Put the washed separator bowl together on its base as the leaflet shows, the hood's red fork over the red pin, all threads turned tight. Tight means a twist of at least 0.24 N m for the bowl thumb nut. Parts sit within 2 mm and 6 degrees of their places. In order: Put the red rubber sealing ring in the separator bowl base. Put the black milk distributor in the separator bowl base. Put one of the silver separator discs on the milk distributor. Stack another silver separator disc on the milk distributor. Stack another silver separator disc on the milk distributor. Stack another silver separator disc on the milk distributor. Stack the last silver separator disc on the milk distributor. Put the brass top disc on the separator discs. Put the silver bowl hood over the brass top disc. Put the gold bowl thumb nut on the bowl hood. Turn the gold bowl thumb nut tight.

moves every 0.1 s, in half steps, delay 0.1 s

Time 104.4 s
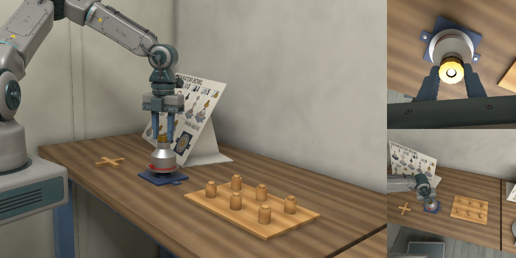C512 R483569528501600499592499460034e403472539

hold
hold
R498500499
R498500499500476500500e501494496
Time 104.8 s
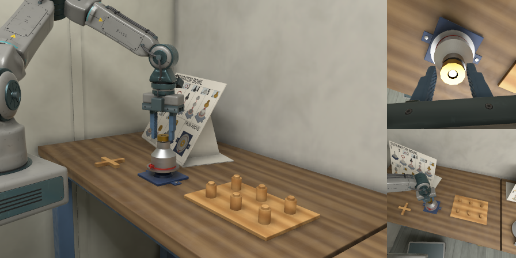C512 R483569528500600500592500461044e404472539

R500500500501434498500
R500500500501400498500
R501500498500386500500e518462464
R500500500500386500500
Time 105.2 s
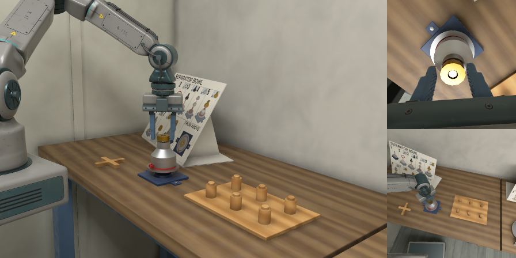C512 R482569528500600500600500509044e405468536

R500500500500386500500
R500498500501386498500e519466460
R501500498501386498500
R500500500500386500500
